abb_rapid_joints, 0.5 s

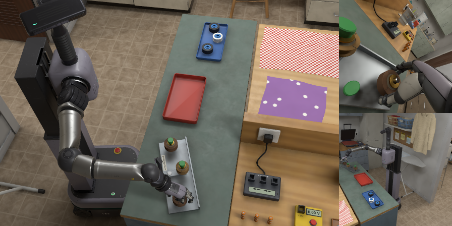R joints 122 88 54 85 -98 -50 15, 492 -501 956, 0 0 -100, 96 -26 0, 69, tips 12 -1 104, 20 80 105, 5 80 105, -8 34 56. Torso joints 777. Base. Camera 560 -1156 2381, -6 60 -80, 100 1 -7
MoveAbsJ [122.3,88.0,53.6,84.6,-97.6,-49.9,14.9], vmax, fine, tool0;
g_MoveTo 68.7;
Set_thumb [12.2,-1.3,104.1];
Set_index [19.9,80.0,105.3];
Set_middle [5.4,80.2,105.3];
Set_ring [-8.2,33.7,55.6];
Set_torso [777.4];
Set_base [0.0,0.0,0.0];

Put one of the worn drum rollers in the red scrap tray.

MoveAbsJ [122.1,88.0,53.4,84.5,-97.6,-49.6,14.9], vmax, fine, tool0;
g_MoveTo 55.6;
Set_thumb [12.2,6.8,104.1];
Set_index [19.9,75.0,105.3];
Set_middle [5.4,75.2,105.3];
Set_ring [-8.3,33.6,55.7];
